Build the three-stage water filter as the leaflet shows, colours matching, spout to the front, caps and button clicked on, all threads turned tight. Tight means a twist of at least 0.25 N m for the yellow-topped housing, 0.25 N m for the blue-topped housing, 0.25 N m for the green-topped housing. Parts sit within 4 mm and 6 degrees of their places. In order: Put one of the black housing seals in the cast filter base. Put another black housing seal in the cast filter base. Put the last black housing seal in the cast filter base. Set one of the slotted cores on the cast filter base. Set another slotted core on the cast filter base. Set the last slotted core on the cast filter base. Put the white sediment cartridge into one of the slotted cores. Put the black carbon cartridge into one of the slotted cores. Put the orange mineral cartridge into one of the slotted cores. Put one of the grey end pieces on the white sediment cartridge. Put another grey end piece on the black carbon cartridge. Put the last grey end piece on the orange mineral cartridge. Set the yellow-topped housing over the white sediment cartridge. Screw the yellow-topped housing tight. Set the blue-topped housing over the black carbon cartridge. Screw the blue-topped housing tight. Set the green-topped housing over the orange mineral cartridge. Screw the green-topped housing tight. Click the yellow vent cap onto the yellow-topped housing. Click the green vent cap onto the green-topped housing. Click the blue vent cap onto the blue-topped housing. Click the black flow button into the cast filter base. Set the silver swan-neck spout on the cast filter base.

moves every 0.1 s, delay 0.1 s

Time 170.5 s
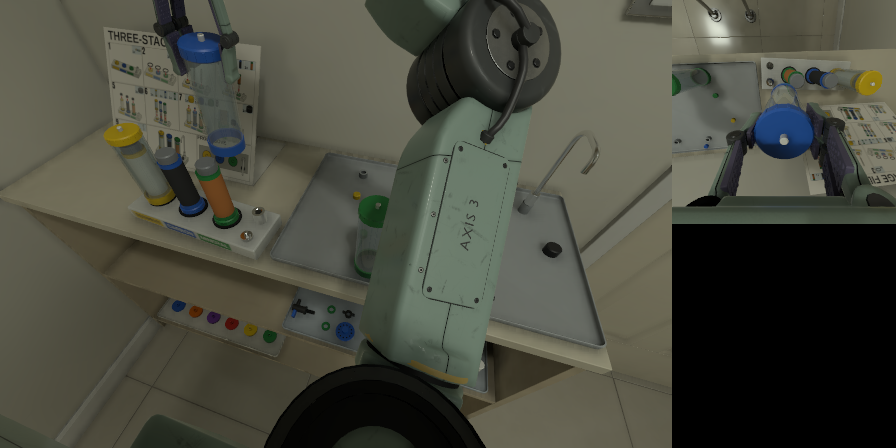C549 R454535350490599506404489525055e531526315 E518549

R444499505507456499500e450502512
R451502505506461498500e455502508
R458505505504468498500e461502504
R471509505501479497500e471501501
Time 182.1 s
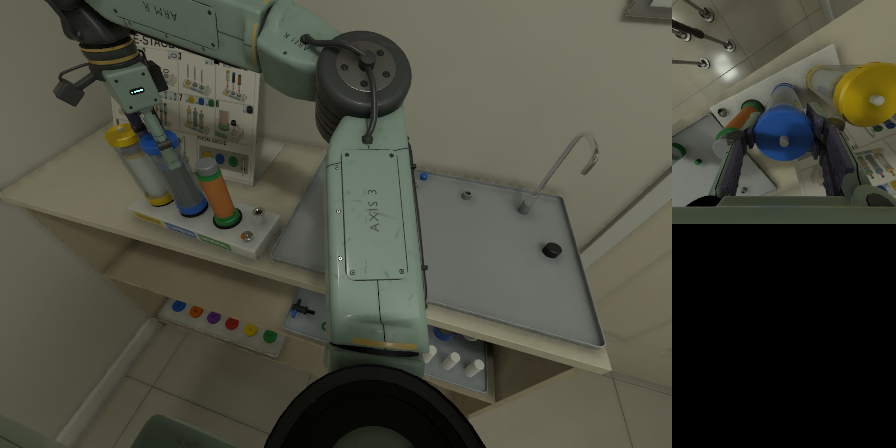C549 R424575355500600500440500580055e506536325 E518549

R501501500500555499500
R501501500500556500500e500501501
R501501500500556500500e500501501
R501501500500555500500
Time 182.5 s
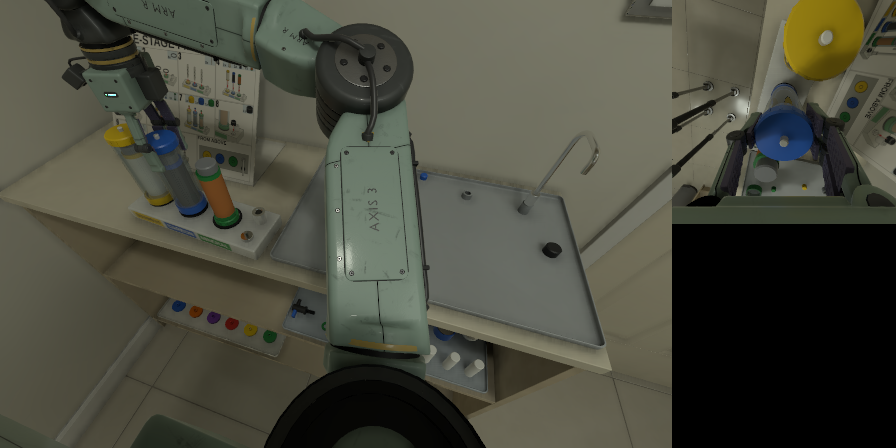C549 R424575355500600500514500599055e506535324 E518549

R501501499500556500500e500501501
R501501499500556500500
R501501499500556500500e501503502
R501501499499556500500e500503502
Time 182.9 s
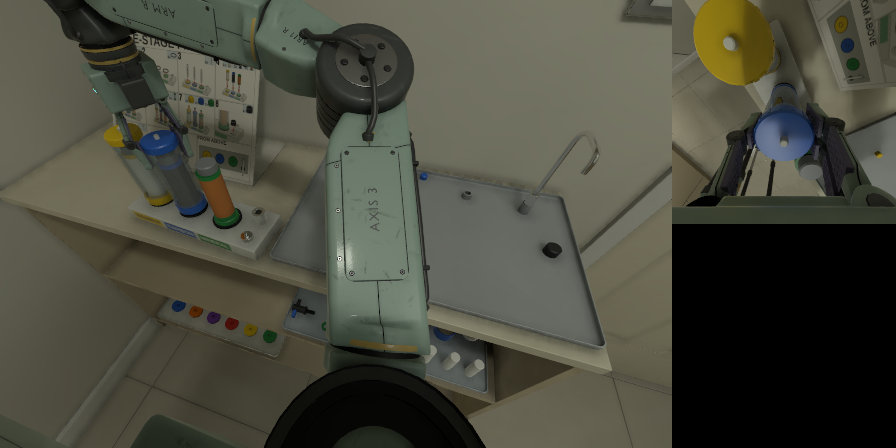C549 R423575355500600500580500560055e506534324 E518549

R501501499499555500500
R501501499500555500500e500502501
R501501499499556500500
R501501499499556500500e501500500
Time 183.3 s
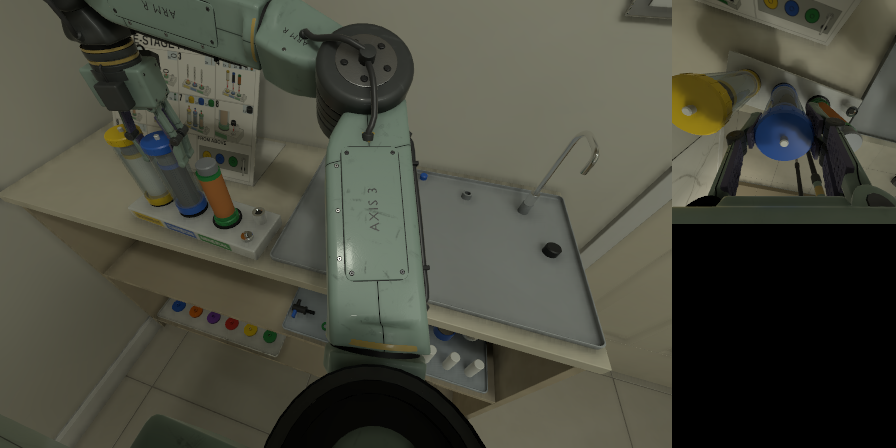C549 R424575355500600500599500486055e506534324 E518549

R501501499500555500500e501502502
R500501499500554500500
R500501499500554500500e500497498
R500501499500548500500e500502501
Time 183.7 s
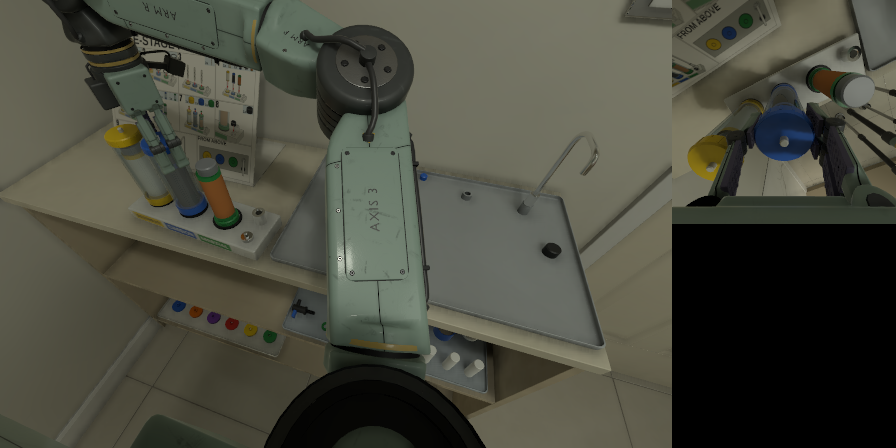C549 R424575355500600500561500420055e506535324 E518549

R500501499500539500500
R500501499500527500500
R500501499500518500500
R500501499500510500500
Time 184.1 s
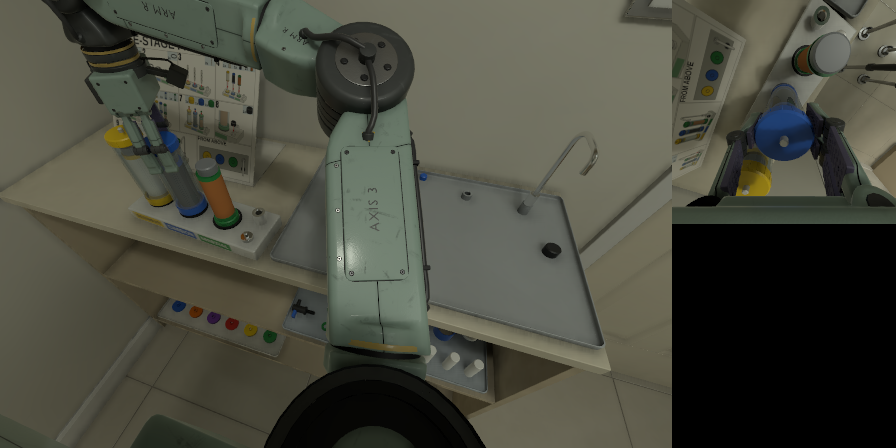C549 R424575355500600500515500401055e506534324 E518549

hold
hold
R500500500500500500500
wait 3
R500500500500500500511
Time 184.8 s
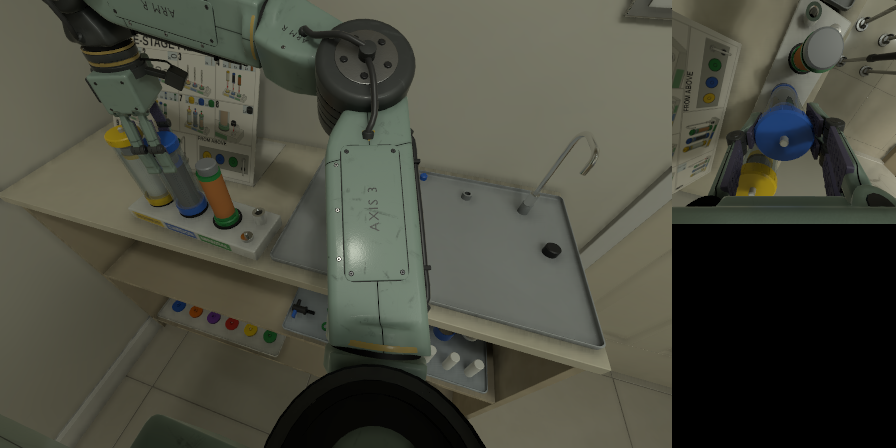C549 R424575355500600500508500400055e507534324 E518549

hold
hold
hold
R500500500500498500500
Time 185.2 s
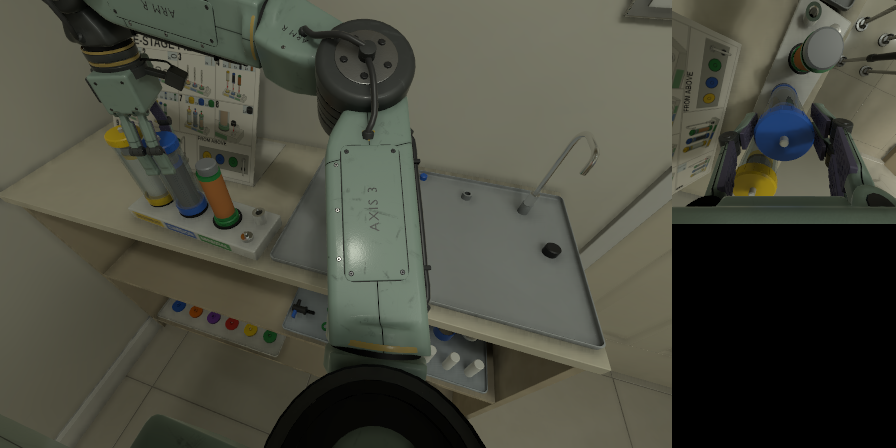C549 R424575355500600500508500400066e506534324 E518549

R500500500500488500500
R500500499500475500500
R500501499500460500500
R500500500500450500500
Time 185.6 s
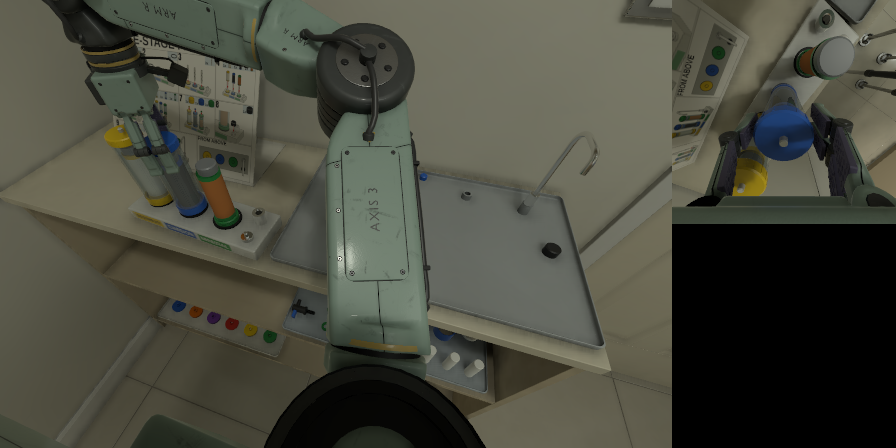C549 R424575355500600500531500405066e507534324 E518549

R500500500500446500500
R500500500500445500500
R500501500500444500500
R500500500500444500500
